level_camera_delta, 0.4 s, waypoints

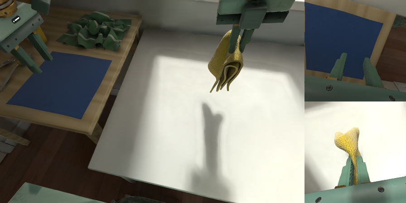R 200 226 299, 20 98 4, 95 -19 -26, 9. L -275 255 278, 0 100 -1, -20 -1 -98, 36. Base. Head 12 57. Camera 447, 0 84 54, 100 0 0

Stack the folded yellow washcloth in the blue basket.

R558466552501500499497 L500500500500500500500 B500500500
